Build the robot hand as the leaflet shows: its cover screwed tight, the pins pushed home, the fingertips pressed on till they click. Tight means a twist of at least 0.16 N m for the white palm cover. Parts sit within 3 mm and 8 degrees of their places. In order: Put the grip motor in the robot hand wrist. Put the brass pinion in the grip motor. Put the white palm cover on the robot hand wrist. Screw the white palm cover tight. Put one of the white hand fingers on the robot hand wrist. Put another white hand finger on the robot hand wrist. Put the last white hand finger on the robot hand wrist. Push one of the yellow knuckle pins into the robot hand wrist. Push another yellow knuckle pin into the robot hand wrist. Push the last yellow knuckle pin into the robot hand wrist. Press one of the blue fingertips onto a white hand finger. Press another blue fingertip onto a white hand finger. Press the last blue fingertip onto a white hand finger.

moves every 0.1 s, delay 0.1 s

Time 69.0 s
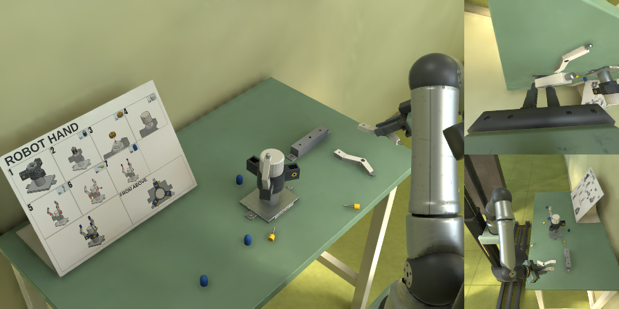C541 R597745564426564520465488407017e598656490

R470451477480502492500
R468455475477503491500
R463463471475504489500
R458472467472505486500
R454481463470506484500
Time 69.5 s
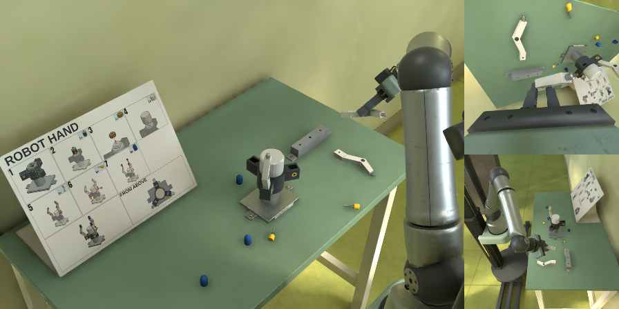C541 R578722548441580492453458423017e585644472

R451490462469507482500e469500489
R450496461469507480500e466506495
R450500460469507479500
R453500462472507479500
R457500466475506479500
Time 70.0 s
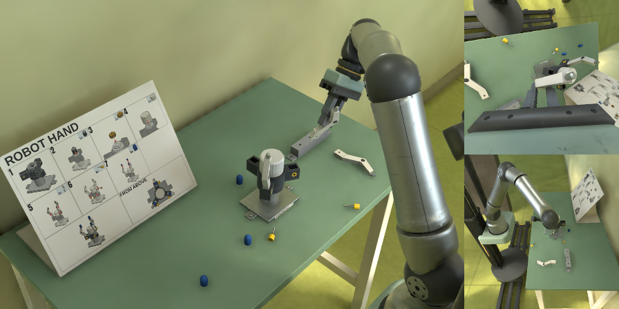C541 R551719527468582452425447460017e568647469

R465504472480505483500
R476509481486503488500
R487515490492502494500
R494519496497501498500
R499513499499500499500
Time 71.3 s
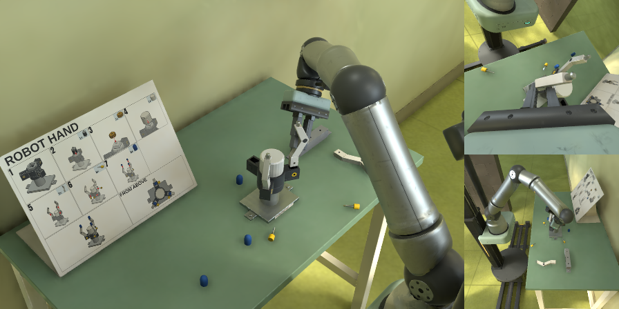C541 R540727518481574435414456475017e558653472

R500504500
R500505500
R500505500500501500500
R500505500
R500506500
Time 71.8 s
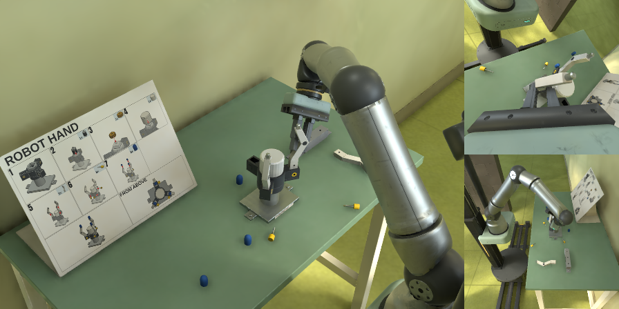C541 R540730518480573435414455476017e558654472

R500505500
R500505500
R500505500
R500505500
R500505500
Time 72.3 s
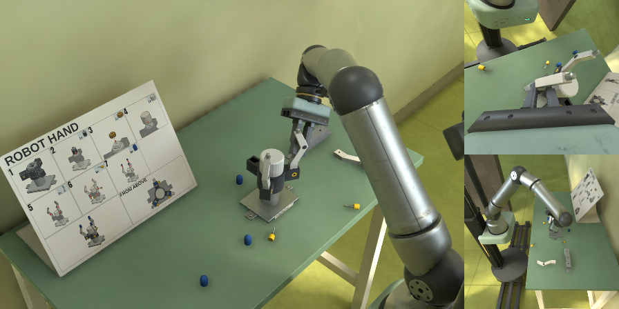C541 R540732518480573435414455476017e557655473

R500505500
R500505500
R500505500
R500505500
R500505500
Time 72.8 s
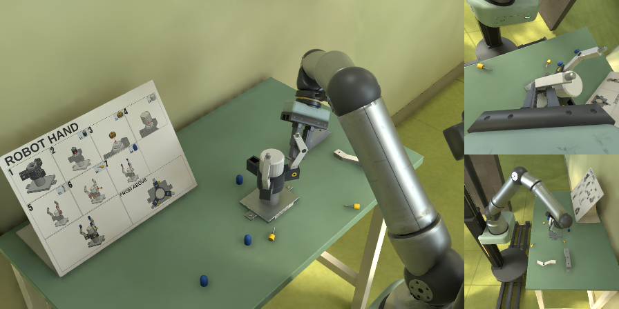C541 R540735518480573435414455476017e556656474

R500507500
R500500500
hold
hold
hold
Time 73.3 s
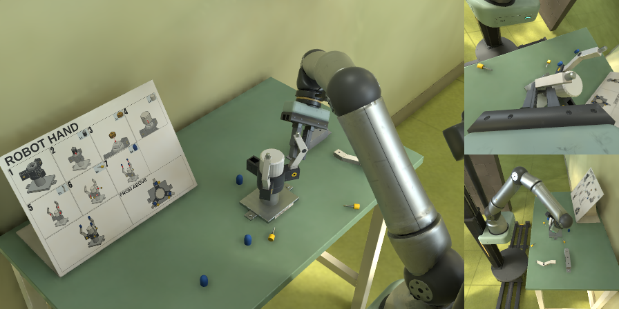C541 R540735518480573435414455476017e556656474

hold
hold
R500500500500500500515
hold
hold
hold
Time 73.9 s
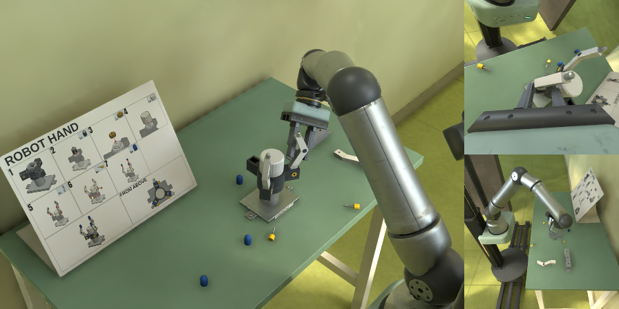C541 R540735518480573435414455476032e556656474

R500498502
R502491508
R506484516501499501508
R512482524504499504500
R517486527509498508500
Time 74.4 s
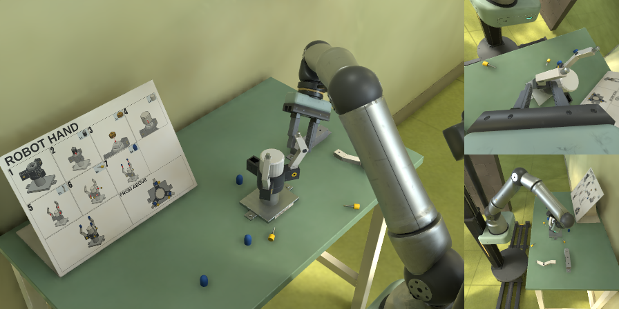C541 R542729525479575437415454474040e559656476

R524500526517495513500
R529514524524493517500
R533523523529491520500
R535525524533490520500
R536525524534490518500
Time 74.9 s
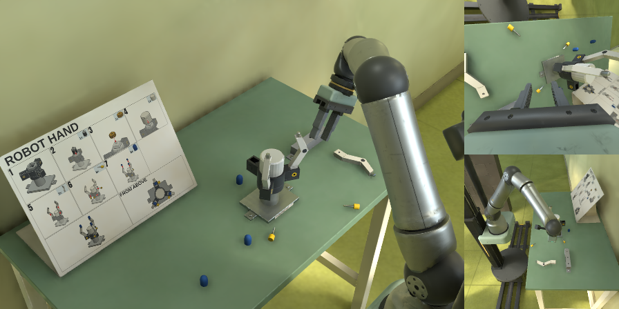C541 R559736538459586471438450440040e572649474

R536524524535490517500
R536524524536490515500
R535522523536491513500
R531520520532492510500
R525520516526494507500
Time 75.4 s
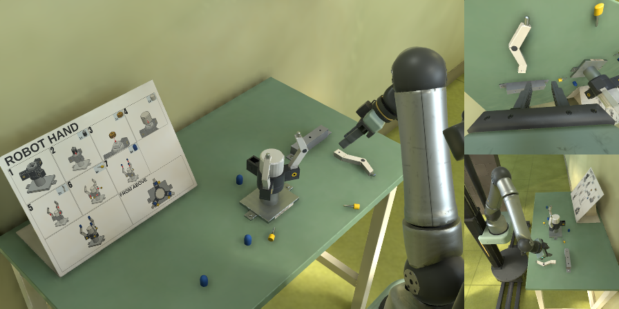C541 R578749551438577516461487409040e588647477

R515522510516497504500
R507522505507499502500
R502513501503499501500
R501505500
hold
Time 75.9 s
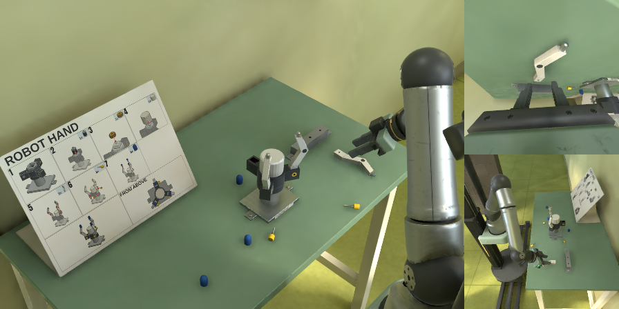C541 R582757554434570525464500407040e592651483

hold
hold
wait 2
R500508500
R500516500
R499519500
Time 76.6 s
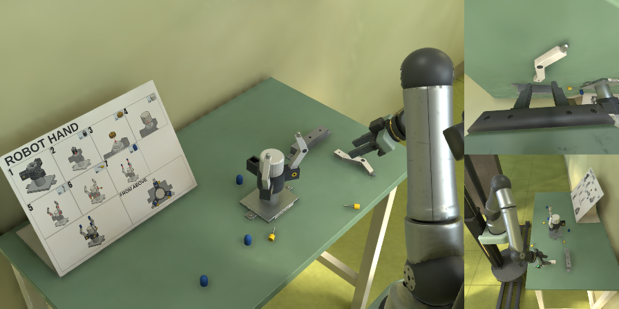C541 R582760554434571525464500407040e592652485

R499517499e496510511
R500512500
R500505500500500499460
hold
hold
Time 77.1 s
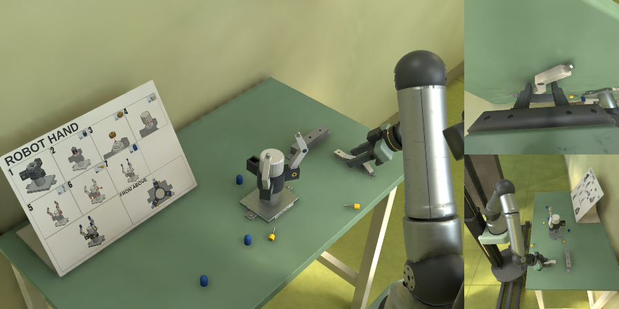C541 R582766553434571525464500407024e591655488

hold
R500498500
R500488501
R498476501500499499500
R493461503502497495500
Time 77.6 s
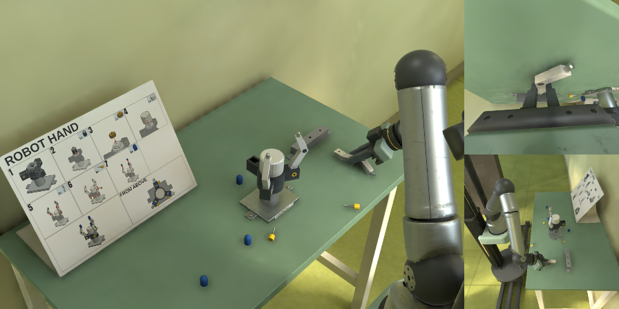C541 R582762554434571525464500407017e590652485

R487451506505496490500
R482446508506494485500
R478446510507492482500
R472450508508489478500
R466456503508487474500
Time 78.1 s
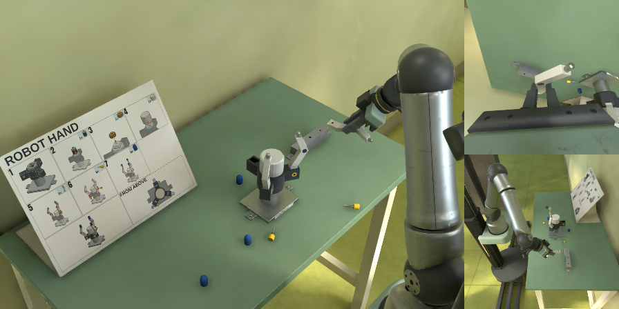C541 R573735558451583526478517404016e584640464

R458467496508485470500
R452478489508482467500
R448489483506481465500
R447496479503481465500
R447500478500481465500
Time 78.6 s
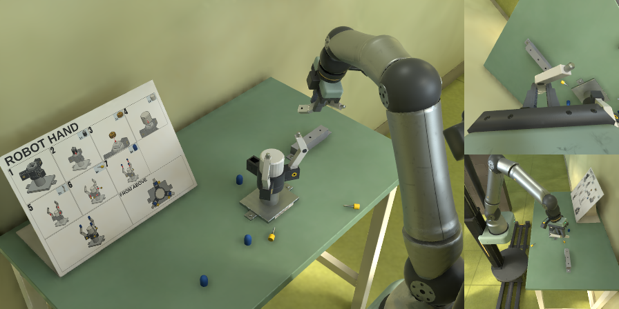C541 R548721552497595530525530408016e568639450

R448500477497481464500
R450500474495482463500e441529493
R453499470493482463500
R461498465491483465500
R471498462489486467500
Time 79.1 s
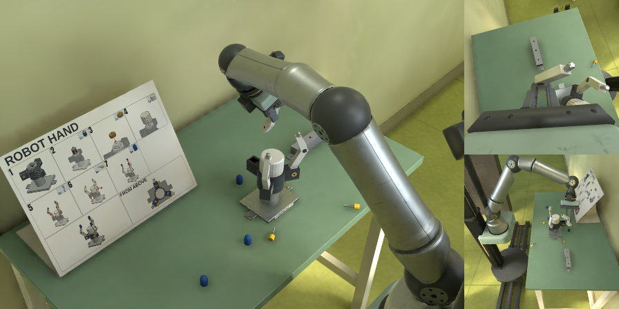C541 R520720538549582531564490424016e539654446

R482502466490490474500
R489509475492494481500
R496515486495497489500
R498520494
R500514498
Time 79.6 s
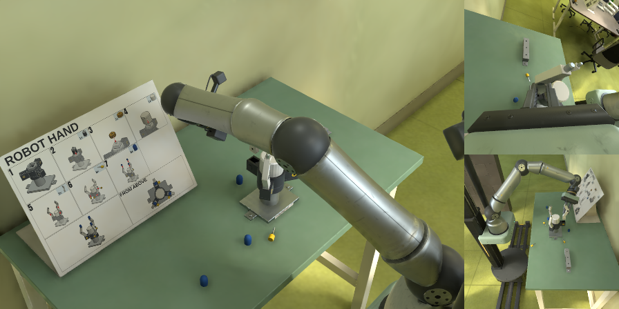C541 R513724524572563529564456437016e529663443

R500506500500499500500
hold
hold
R500500500
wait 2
R500501500
R501503500499501499500
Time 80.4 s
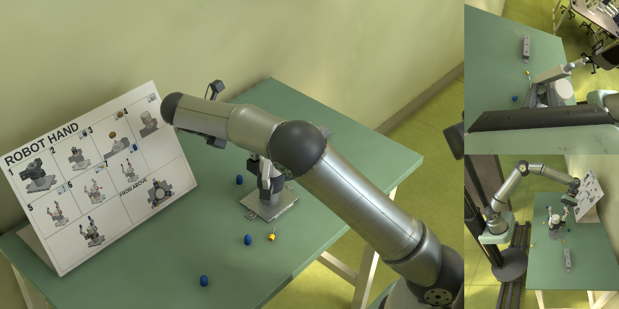C541 R513727524571563530565456438016e529663443

R501505500
R500505501
R500505500
R500505500
R500506500
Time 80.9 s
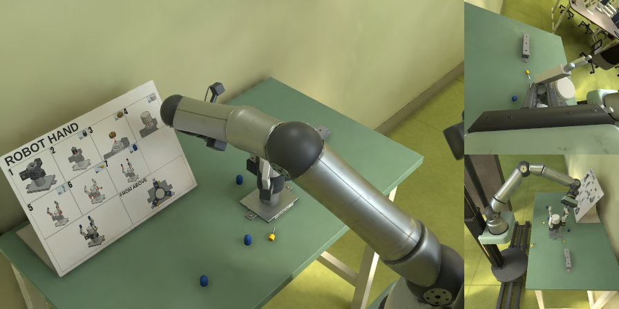C541 R513730524572563529564455437016e528665443

R500506500
R500505500
R500505500
R500505500
R500505500
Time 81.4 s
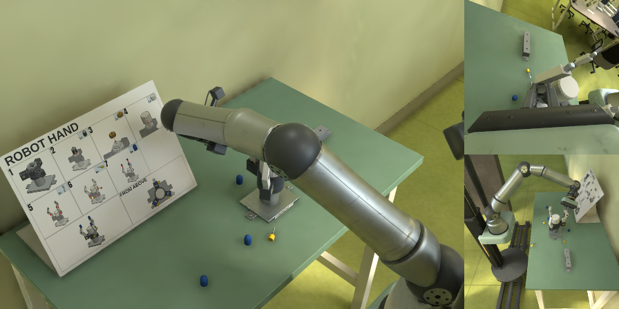C541 R513733524572563529564455437016e527666444

R500505500
R500505500
R500505500
R500505500
R500506500
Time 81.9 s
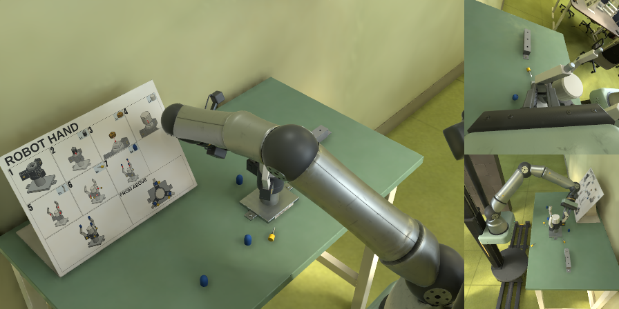C541 R513735524572563529564455437016e526667444

R500508500
R500500500
hold
hold
hold
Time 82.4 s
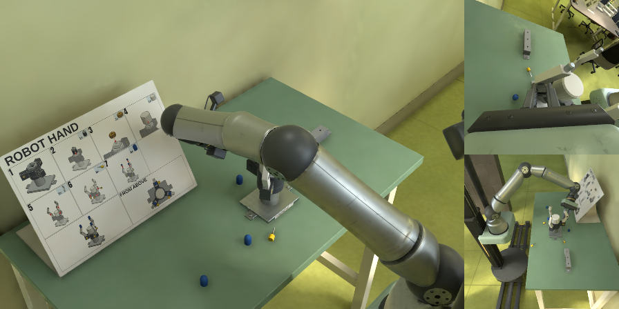C541 R513735524572563529564455437016e526667444

hold
hold
R500500500500500500516
hold
hold
hold
